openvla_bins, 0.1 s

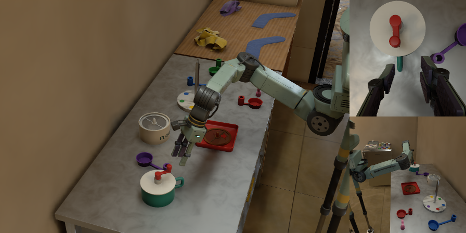R 22 142 1570, -34 83 45, -31 -55 77, 40. Base. Camera 1965, 1 -82 -58

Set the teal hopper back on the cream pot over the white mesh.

129 129 127 128 127 128 85 128 128 128
